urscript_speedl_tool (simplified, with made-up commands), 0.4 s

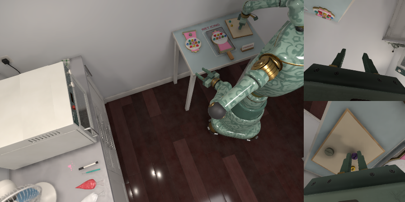R 631 1383 1295, 0 100 0, -38 0 -92, 19. L 239 1256 792, -63 19 76, -77 0 -64, 52. Base. Camera 1428, -7 91 42, 100 8 0

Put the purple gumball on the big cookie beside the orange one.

right: speedl(in_tool([-0.126, 0.186, -0.012, 0.00, 0.00, 0.00]), a=5)
right: rq_move(218)
left: speedl(in_tool([0.000, 0.000, 0.000, 0.00, 0.00, 0.00]), a=5)
left: rq_move(135)
set_base([0.000, 0.000, 0.000])
